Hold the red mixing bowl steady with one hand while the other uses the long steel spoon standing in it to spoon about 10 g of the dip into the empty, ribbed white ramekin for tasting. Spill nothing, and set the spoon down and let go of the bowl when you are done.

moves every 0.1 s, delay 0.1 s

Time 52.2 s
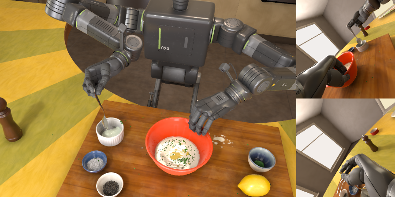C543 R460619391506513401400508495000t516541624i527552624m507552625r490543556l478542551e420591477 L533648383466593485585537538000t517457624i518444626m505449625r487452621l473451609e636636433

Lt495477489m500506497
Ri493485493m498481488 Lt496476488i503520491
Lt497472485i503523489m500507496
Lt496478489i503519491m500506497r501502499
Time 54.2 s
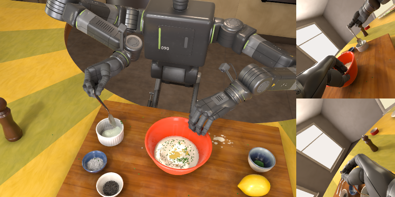C543 R460619390506513401400508495000t515541624i520553625m506551625r490543556l478542551e420591477 L533648383466593485585537538000t516457623i519444626m503449625r487452621l473451609e636636433

Lt496475487i500520491m501506497
Lt495475488i498516494m501505498
Lt495470484i496516493m500505497
R496499501500500497500t504537478 Lt495465480i494514494m500505497r501504498l502501499
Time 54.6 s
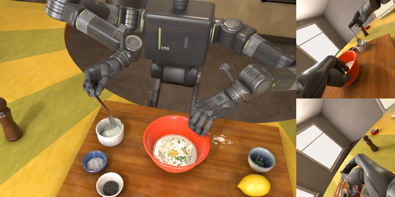C543 R460619390506513401400508495000t516541624i520553625m506551625r490543556l478542551e420591477 L533648383466593485585537538000t518459624i523445626m504450625r487451622l471450610e636636433

R492500500501500494500 Li496518492m500506497r501505497l503502499
R485501499501500488500 Lt496467481i497520490m501507496
R479502499502500483500 Lt497468482i499523489m501508496l501502499
R476502499502500480500 Li501525487m501509495l499501500
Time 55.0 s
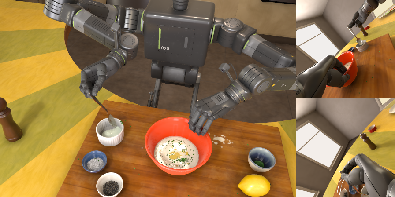C543 R455620390507513401403522496000t516541624i520553625m506551625r490543556l478542551e416594480 L533648383466593485585537538000t516457623i519444626m504449625r487452621l474451609e636636433

R476502499502500479500 Lt498469483i500524489l498500500
R476502499502500479500t503537479i499481490 Lt497470484i498520491m501507497
R477502499502500479500 Lt497467481i498521490m502508496
R478504499502500479500
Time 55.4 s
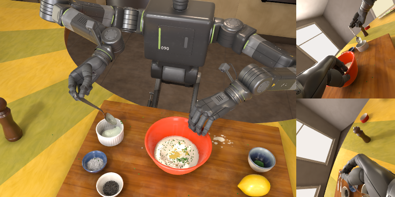C543 R446621389511513401412548497000t516541624i522553625m506551625r490543556l478542551e408600488 L533648383466593485585537538000t517458624i521444626m504449625r487452621l472451609e636636433

R479505499502500480500t502537479i497483492e487511518 Lt497468482m501507496
R480506499502500480500e488510518 Lt497470483i500522489m500507496l501500500
R482506500502500479500i496485493e489511517 Lt498468482i501524488m500508496
R484508500503499479500i494490495m498480487e490511516 Lt497472486i500521491m500506497
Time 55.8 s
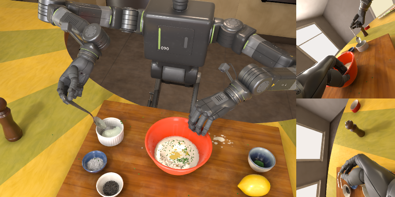C543 R438623388514512402429570498000t514541624i527550624m507554626r490543556l478542551e403604495 L533648383466593485585537538000t517458623i521444626m505449625r487452621l472451609e636636433

R484509500503499479500 Lt495475488i499517493r501503499
R485509500502500479500t505537478m498479487 Lt495478489i500516493m500505497
R487509500502500479500t506537479i495486493
R491509500502500480500 Lt495475487l500501500
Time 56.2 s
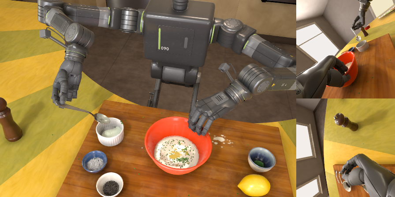C543 R433627388518511402451587501000t513542624i522552624m506554625r490543556l478542551e400609500 L533648383466593485585537538000t517458624i523444626m505449625r487452621l473451609e636636433

R493508501502500479500i497484492 Lt496470485i497517493m500506497
R498507501501500479500i500482491 Lt497467482i497519492m500507497
R503507501501501479500i498483492 Lt496471485i498518492m500506497l501500500
R518503498500503483500i495487494 Lt496476488i499518492
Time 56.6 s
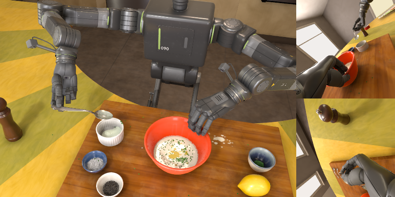C543 R431631388520507402478597502000t514541624i524551624m506553625r490543556l478542551e398613503 L533648383466593485585537538000t517458624i522444626m504449625r487452622l472451609e636636433

R537498495500506486500e508491481 Lt495477489i498516493m500505497
R553493493500509491500i496486493 Lt496473486i497516493m500506497l500501499
R559491492500510496500i499483491 Lt496471485i498517493
R560491492500511500500 Lt495477489i499516494m501505498
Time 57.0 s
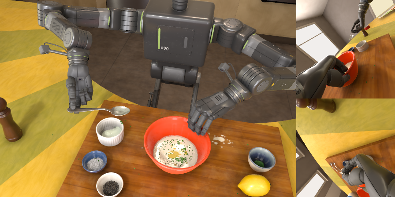C543 R448629385511505401491600504000t513542624i519553624m506553625r490543556l478542551e403608493 L533648383466593485585537538000t517458624i522444626m504449625r487452622l472450609e636636433

R559492491500511501500i500482491 Lt496475488i498516493m501506497
R559494492500512503500e542474451 Lt495476489i497514494m501505497l499500500
R559496492501512505500i499483492e552473450 Lt495477489
R553496493501510510500i497486493e556475455 Lt496474487i499517493l500501500
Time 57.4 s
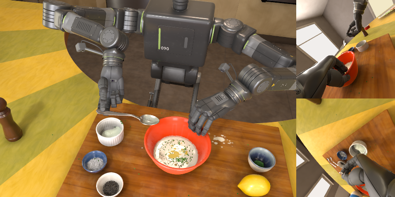C543 R470627381495505400488599506000t514541624i523552624m506553625r490543556l478542551e419599474 L533648383466593485585537538000t516458624i521444626m504449625r487452622l472450609e636636433

R546497493502508514500e557480461 Lt496478489i499515493
R534496495503505518500 Li499515494
R524497497504503519500
R516497498505501520500
